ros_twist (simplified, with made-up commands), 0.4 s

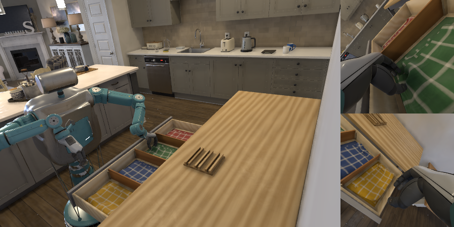R 487 -199 1003, -15 0 -99, 99 1 -15, 35, tips 15 22 124, 21 72 125, 4 72 125. L 480 328 759, -1 0 -100, 0 -100 0, 36, tips 15 -22 124, 21 -72 126, 4 -72 125. Base. Camera 1412 -599 1616, -56 71 -43, 81 58 -11

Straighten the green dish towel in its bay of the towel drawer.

right_twist: {linear: {x: 0.000, y: 0.000, z: 0.000}, angular: {x: 0.00, y: 0.00, z: 0.00}}
right_gripper: {position: 0.035}
right_thumb: {thumb_x: 0.000, thumb_y: 0.000, thumb_z: 0.000}
right_index: {index_x: 0.000, index_y: 0.000, index_z: 0.000}
right_middle: {middle_x: 0.000, middle_y: 0.000, middle_z: 0.000}
left_twist: {linear: {x: 0.001, y: -0.002, z: -0.018}, angular: {x: 0.00, y: 0.00, z: 0.00}}
left_gripper: {position: 0.036}
left_thumb: {thumb_x: 0.000, thumb_y: 0.000, thumb_z: 0.000}
left_index: {index_x: 0.000, index_y: 0.000, index_z: 0.000}
left_middle: {middle_x: 0.000, middle_y: 0.000, middle_z: 0.000}
cmd_vel: {linear: {x: 0.000, y: 0.000}, angular: {z: 0.000}}
